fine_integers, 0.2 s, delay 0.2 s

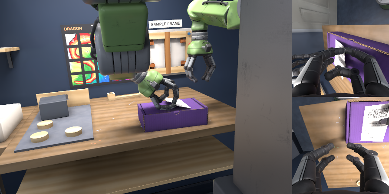R 601 -134 147, 0 0 -100, 0 100 0, 32, tips 19 -24 147, 18 24 147, -18 24 147, -18 -24 146. L 507 5 90, 7 -74 -67, -6 67 -74, 0, tips 18 14 141, 18 2 135, -18 -25 146, -18 -22 97. Base. Camera -234 226 320, 95 -16 -26, -18 -98 -6
60094,-13399,14674,26,31412,19,3234,1879,-2393,14670,1842,2442,14652,-1842,2431,14664,-1842,-2445,14629,50731,511,9020,-1300,28313,-12606,0,1780,1378,14087,1842,170,13450,-1842,-2503,14623,-1842,-2150,9744,0,0,0

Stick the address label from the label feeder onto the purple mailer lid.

59408,-6626,13621,26,31414,21,3260,1879,-2417,14676,1842,2476,14661,-1842,2466,14672,-1842,-2480,14638,50732,443,9040,-1303,28317,-12595,0,1783,929,13896,1842,568,13265,-1842,-2493,14628,-1842,-2137,9744,-12,0,-1
